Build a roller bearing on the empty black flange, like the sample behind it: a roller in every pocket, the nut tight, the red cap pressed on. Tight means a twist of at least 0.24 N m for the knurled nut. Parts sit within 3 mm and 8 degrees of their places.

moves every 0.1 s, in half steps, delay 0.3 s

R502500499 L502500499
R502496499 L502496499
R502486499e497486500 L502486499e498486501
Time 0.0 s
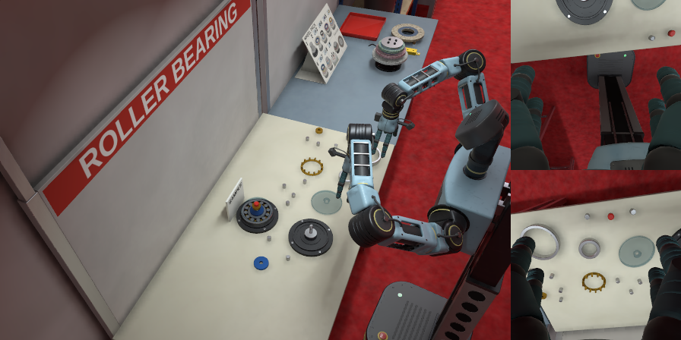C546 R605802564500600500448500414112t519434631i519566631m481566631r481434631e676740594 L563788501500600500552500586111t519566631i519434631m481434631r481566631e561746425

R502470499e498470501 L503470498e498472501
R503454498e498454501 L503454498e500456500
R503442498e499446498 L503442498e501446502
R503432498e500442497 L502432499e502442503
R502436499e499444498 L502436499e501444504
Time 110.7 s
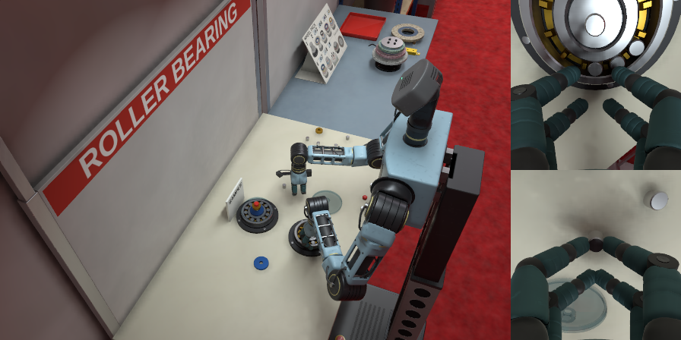C546 R524866563500600500495500600010t518488630i519513630m481504627r481494627e600811557 L535862493500600500600500510033t519525631i519476631m481482629r481518629e550809418

R553480392500496500500e540514463 L444466461m500498500
R556490384499496498500 L414482444
R555496382499496498500 L397496434m500499500r500501500
R556498384499496498500 L387502427
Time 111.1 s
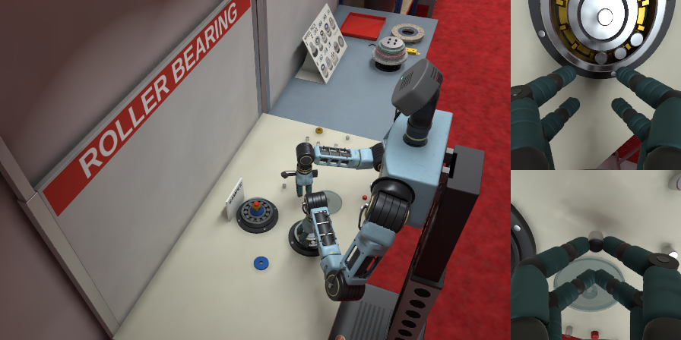C546 R530858551499600500493499600010t518488630i519513630m481504627r481494627e605813554 L532855492500600501600500510037t518527631i519474631m481475631r481525631e548808417

R555496386 L385504428
R555496391500496500500 L385504426498500501500
R551498401498496501500 L385504426
R544504415497496499500 L387504425
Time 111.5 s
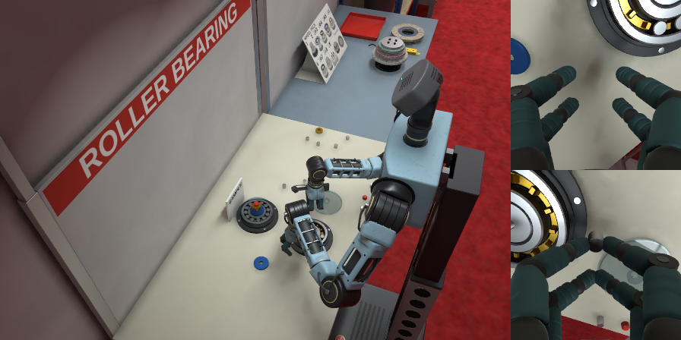C546 R539857532500600501491499600010t518488630i519513630m481504627r481494627e612815547 L514854481500600500600500510037t518527631i519473631m481474631r481526631e544803410

R535510435497496499500 L388502429e467468484
R524518455 L393502431
R516518476500498500500 L404502440
R509512490 L418502447
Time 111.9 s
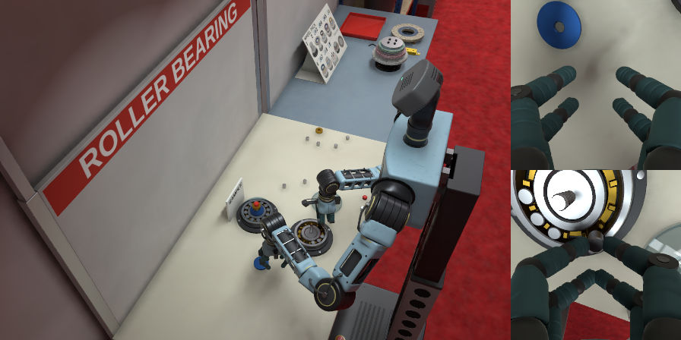C546 R547857515500600500488499599010t518488630i519513630m481504627r481494627e618815540 L495855468501600500600499510037t518527631i519473631m481474631r481526631e539798406

L433500457
L451500467
L467500479
L484500489
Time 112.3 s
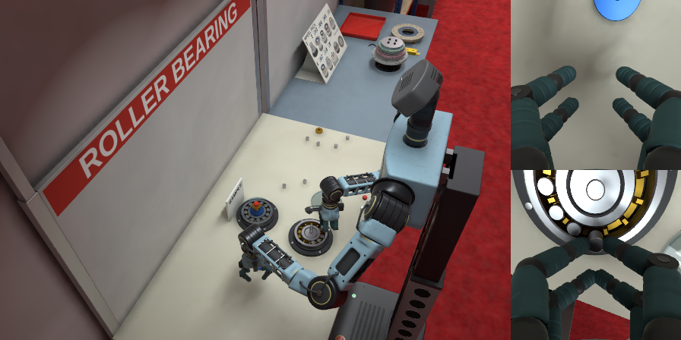C546 R549860511500600501487499599010t518488630i519513630m481504627r481494627e620815537 L478856457501600500600499510037t518527631i519473631m481474631r481526631e533793405

hold
hold
hold
hold
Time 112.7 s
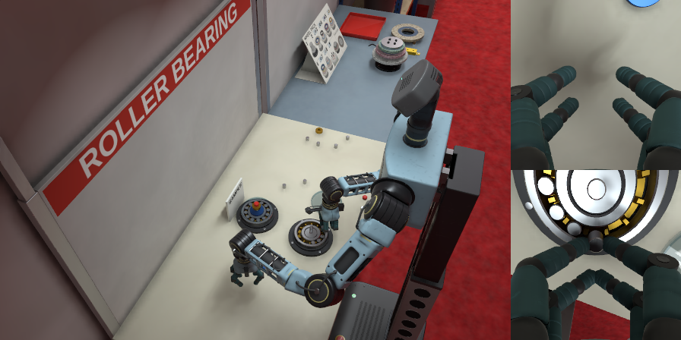C546 R549860511500600500487500599010t518488630i519513630m481504627r481494627e620815537 L472856454500600500600500510037t518527631i519473631m481474631r481526631e531792406

L503498501
hold
hold
L503498503
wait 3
R503502501
R503508501
R503512501
R503514501
